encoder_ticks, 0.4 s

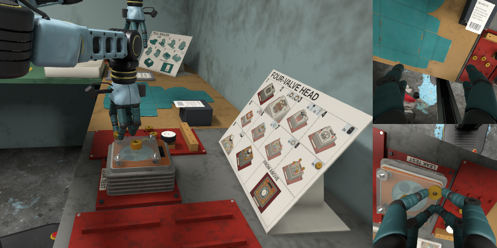R joints 21 84 -33 133 -102 85 135, 339 -309 916, 0 0 -100, -2 100 0, 19, tips 18 -18 130, 19 18 131, -19 6 130, -19 -4 131. L joints 104 32 -90 84 -79 99 -37, 518 134 1090, 0 0 -100, 0 -100 0, 112, tips 19 66 131, 19 -66 131, -19 -66 131, -19 66 131. Torso joints 714. Base. Camera 155 -934 1213, 47 80 -38, 87 -48 7
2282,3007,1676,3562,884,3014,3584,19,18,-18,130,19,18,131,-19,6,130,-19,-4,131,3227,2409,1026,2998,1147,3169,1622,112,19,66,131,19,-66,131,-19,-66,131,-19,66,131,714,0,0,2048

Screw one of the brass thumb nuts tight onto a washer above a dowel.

2283,3005,1677,3561,886,3018,3588,28,18,-23,130,19,23,131,-19,12,131,-19,-10,131,3227,2409,1026,2998,1146,3169,1622,112,19,66,131,19,-66,131,-19,-66,131,-19,66,131,714,0,0,2048
